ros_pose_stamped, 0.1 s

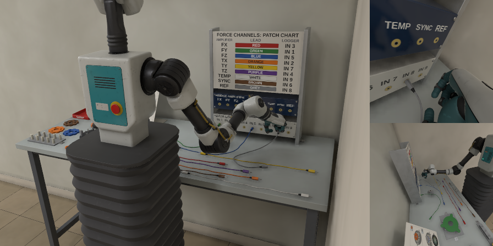R 587 -423 90, 29 3 -96, 52 -85 13, 10, tips 18 29 106, 18 65 107, 6 44 74, -10 40 66, -22 39 59. Base. Camera -923 -680 736, 84 41 -36, 42 -91 -5
pose: {position: {x: 0.5873, y: -0.4233, z: 0.0904}, orientation: {x: 0.949, y: 0.276, z: 0.147, w: 0.026}}
gripper: {position: 0.0100}
thumb: {thumb_x: 0.0176, thumb_y: 0.0293, thumb_z: 0.1063}
index: {index_x: 0.0177, index_y: 0.0651, index_z: 0.1073}
middle: {middle_x: 0.0064, middle_y: 0.0436, middle_z: 0.0740}
ring: {ring_x: -0.0097, ring_y: 0.0399, ring_z: 0.0658}
little: {little_x: -0.0217, little_y: 0.0391, little_z: 0.0592}
base: {forward: 0.0000, left: 0.0000, turn_left: 0.000}

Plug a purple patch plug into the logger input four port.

pose: {position: {x: 0.5660, y: -0.4183, z: 0.0972}, orientation: {x: 0.927, y: 0.355, z: 0.114, w: 0.033}}
thumb: {thumb_x: 0.0178, thumb_y: 0.0294, thumb_z: 0.1065}
index: {index_x: 0.0176, index_y: 0.0650, index_z: 0.1072}
middle: {middle_x: 0.0064, middle_y: 0.0429, middle_z: 0.0737}
ring: {ring_x: -0.0098, ring_y: 0.0406, ring_z: 0.0650}
little: {little_x: -0.0216, little_y: 0.0390, little_z: 0.0592}
base: {forward: -0.0001, left: 0.0000, turn_left: 0.000}
